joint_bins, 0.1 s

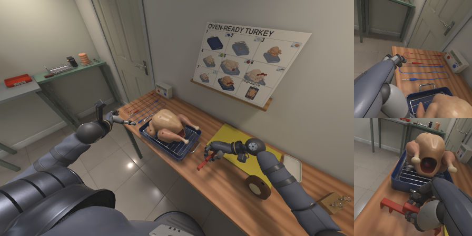R joints 32 30 -46 94 83 -65 -24, 449 -27 945, -32 30 -90, 43 89 14, 8, tips 15 36 124, 23 60 125, 3 57 125, -9 40 59, -21 40 53. L joints -37 49 30 137 20 -60 120, 438 423 1092, 74 -35 -57, -33 -93 14, 96, tips 16 37 106, 21 -130 107, 4 -130 108, -12 -131 104, -30 -123 86. Torso joints 819. Base. Camera 126 29 1532, 65 25 -72, 35 -94 0

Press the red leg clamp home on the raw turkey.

128 128 128 128 128 128 128 0 128 128 128 128 128 128 128 128 128 128 128 128 128 128 128 128 128 128 128 128 128 128 255 128 128 128 128 128 128 128 128 128 128 128 128 128 128 128 128 128 128 128
